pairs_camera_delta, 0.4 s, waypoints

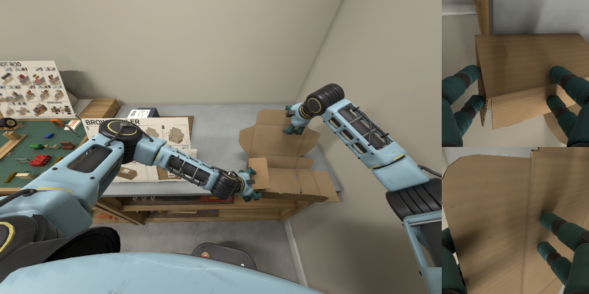R 293 -103 630, 2 13 99, -3 99 -13, 53, tips 19 -37 131, 19 33 131, -19 33 131, -19 -35 131. L 133 157 618, 56 20 80, -18 -92 35, 70, tips 19 43 131, 19 -44 131, -19 -44 131, -19 44 131. Base. Camera 1432, 0 -62 -79

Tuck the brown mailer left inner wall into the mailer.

R: position x=-20 y=+36 z=-67 rotation rx=-0.9 ry=+0.1 rz=+0.4 grip=+16 thumb thumb_x=+0 thumb_y=-6 thumb_z=+0 index index_x=+0 index_y=+10 index_z=+0 middle middle_x=+0 middle_y=+10 middle_z=+0 ring ring_x=+0 ring_y=-9 ring_z=+0 | L: position x=+0 y=+3 z=+2 rotation rx=-0.3 ry=-0.4 rz=-0.1 grip=-1 thumb thumb_x=+0 thumb_y=-1 thumb_z=+0 index index_x=+0 index_y=+1 index_z=+0 middle middle_x=+0 middle_y=+3 middle_z=+0 ring ring_x=+0 ring_y=-12 ring_z=+0 | base forward=+0 left=+0 turn_left=+0.0
